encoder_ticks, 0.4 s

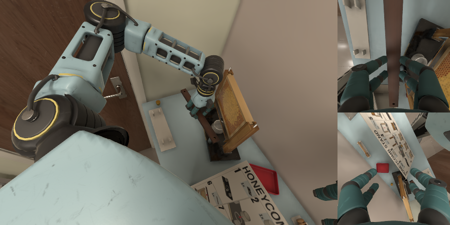R joints 110 56 -65 134 130 -110 -27, 262 -170 1290, 0 0 -100, -44 90 0, 68, tips 18 -42 131, 19 42 131, -19 42 131, -19 -43 131. L joints 101 44 -114 111 -89 72 38, 434 156 1033, 1 0 -100, 89 -46 0, 21, tips 19 18 130, 19 -19 131, -19 -19 131, -19 18 130. Torso joints 831. Base. Camera 107 45 1518, 42 36 -84, 65 -76 0
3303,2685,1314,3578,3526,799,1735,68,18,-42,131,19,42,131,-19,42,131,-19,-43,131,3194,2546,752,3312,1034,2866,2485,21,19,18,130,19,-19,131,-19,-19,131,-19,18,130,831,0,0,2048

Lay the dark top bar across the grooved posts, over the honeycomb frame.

3303,2686,1314,3579,3526,799,1735,69,19,-42,131,19,42,131,-19,43,131,-19,-42,131,3273,2489,853,3167,1167,3008,2291,6,19,-5,119,19,17,110,-19,17,110,-19,-15,111,831,0,0,2048
